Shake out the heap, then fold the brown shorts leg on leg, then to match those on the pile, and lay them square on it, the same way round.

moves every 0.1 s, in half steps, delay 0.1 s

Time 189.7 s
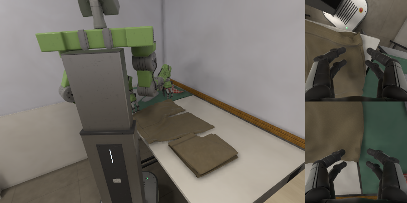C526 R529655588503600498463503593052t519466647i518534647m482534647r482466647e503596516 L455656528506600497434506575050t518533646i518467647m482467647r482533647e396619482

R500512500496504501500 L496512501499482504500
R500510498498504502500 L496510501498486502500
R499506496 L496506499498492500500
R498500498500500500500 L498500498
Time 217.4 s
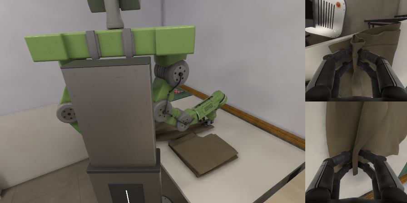C526 R585663487484592536448461576005t518487645i518508645m482509645r482489644e531612422 L490663461504597522476480595007t519510646i518488645m482491645r482509645e419623418

R499498496485504492500t500488501i500517501m500517501r500484501 L497498492490498499500t500514500i500485501m500483501r500517501
R499498496485502492500t500498500m500505500r500495500 L499498494490496497500t500504500i500495500m500494500
R499498496485502492500 L499500494490496497500t500499500r500499500
R501498496483504492500r500501500 L499498494490498497500m500501500r500499500
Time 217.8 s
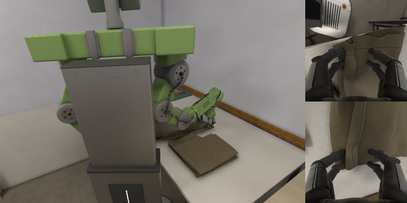C526 R585663486490596525448474581057t518463647i518536647m482537647r482463647e531611424 L489663460505599514473487596058t518537647i518463647m482463647r482537647e420622418

R501498496483504492500 L499498494488498498500t500499500
R499496496483502492500 L501498494488496498500
R499496494483502492500 L501498494490496499500
R499494494483504490500 L499496494490498499500
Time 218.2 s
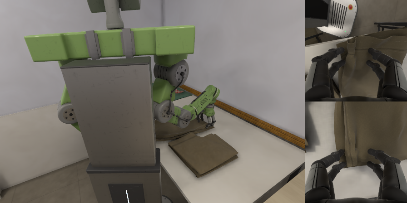C526 R586663485497599512449488585056t518464647i518536647m482536647r482464647e531610426 L490663459507600506471497596057t518536647i518463647m482464647r482536647e421622419

R499494494483504490500 L501496494488498498500
R501492494483504490500 L501496494488498498500
R501490496483504490500 L501494494488496498500
R501490494481502492500 L503494492488496498500
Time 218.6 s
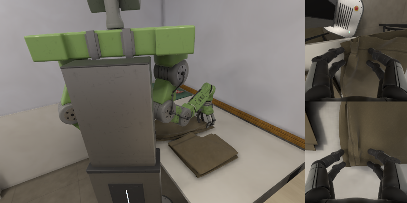C526 R587662483504600499451503587056t518464647i518536647m482536647r482464647e532609428 L490662457508600497469505595057t518536647i518463647m482464647r482536647e423622420

R501492492481502492500 L503494492488498498500
R501494490485502492500 L503496490490498497500
R502494488489502493500 L504496487492498499500
R508494481494502497500 L506496481
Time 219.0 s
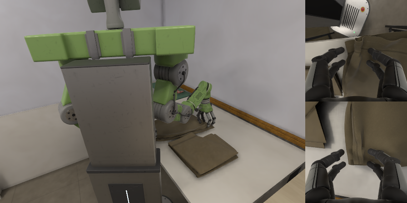C526 R587661482510598486453517587056t518464647i518536647m482536647r482464647e533608431 L491661455510599488467514593057t518536647i518463647m482464647r482536647e424621421

R511494476 L509496477
R513496472 L511498472
R512496470 L513496472
R512496468 L513496472
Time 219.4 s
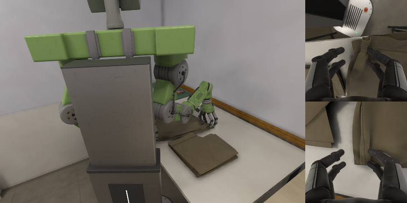C526 R590660477511598483454520587056t518464647i518536647m482536647r482464647e533608430 L493660451510599487467516593057t518536647i518463647m482464647r482536647e425621421

R512496470 L513498472
R514498470 L512498470
R514498468 L512498470
R512498470 L513498472
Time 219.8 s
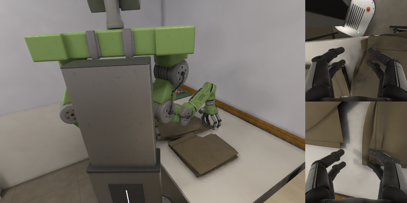C526 R593659471511598483454520587056t518464647i518536647m482536647r482464647e532608427 L496660445510599487467516593057t518536647i518463647m482464647r482536647e425622420

R511496474 L509496479
R508494483 L504496487
R503492490 L499494494
R501488494 L498490498
